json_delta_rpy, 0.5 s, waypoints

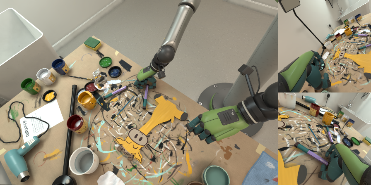R 674 35 757, 5 21 -98, 97 -26 -1, 17, tips 17 25 107, 17 69 107, 7 44 71, -10 40 62, -21 40 57. L 548 356 969, 26 -1 -97, -97 0 -26, 20, tips 17 -22 106, 17 -72 108, 7 -43 74, -10 -40 66, -21 -39 59. Camera 686 489 1492, 3 -52 -86, -97 19 -15

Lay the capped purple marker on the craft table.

{"right": {"position": {"x": 0.0, "y": 0.0, "z": 12.7}, "grip": 0.17, "thumb": {"thumb_x": 0.0, "thumb_y": -0.7, "thumb_z": -0.4}, "index": {"index_x": 0.0, "index_y": -0.3, "index_z": 1.0}, "middle": {"middle_x": 0.0, "middle_y": -0.2, "middle_z": 2.9}, "ring": {"ring_x": -0.1, "ring_y": 0.3, "ring_z": 4.2}, "little": {"little_x": 0.7, "little_y": -0.9, "little_z": 2.4}}, "left": {"thumb": {"thumb_x": 0.0, "thumb_y": 0.1, "thumb_z": 0.0}, "index": {"index_x": 0.0, "index_y": -0.1, "index_z": 0.0}, "middle": {"middle_x": 0.0, "middle_y": 0.0, "middle_z": 0.1}, "ring": {"ring_x": -0.1, "ring_y": -0.5, "ring_z": 0.5}, "little": {"little_x": 0.1, "little_y": 0.3, "little_z": -0.3}}}
